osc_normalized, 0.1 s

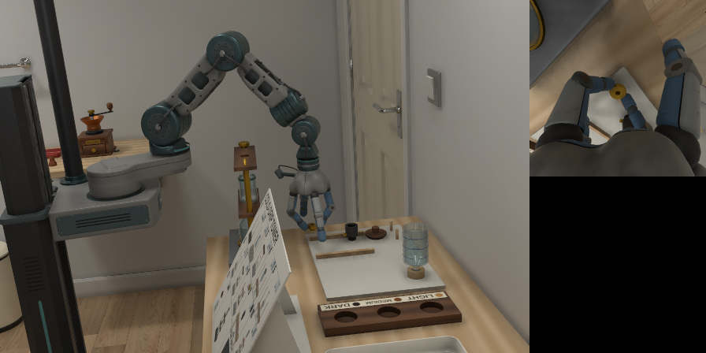R 570 -112 51, 0 0 -100, 100 -1 0, 23, tips 0 -21 157, 98 0 155, 0 22 157, -101 0 155. Base. Camera 177 -1686 692, 16 94 -29, 98 -20 -8

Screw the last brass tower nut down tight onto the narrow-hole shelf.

[-0.001, -0.006, 0.056, 0.000, 0.000, 0.028, 0.89, 0.000, 0.000, 0.000, 0.000, 0.000, 0.000, 0.000, 0.000, 0.000, 0.000, 0.000, 0.000, 0.000, 0.000, 0.000]
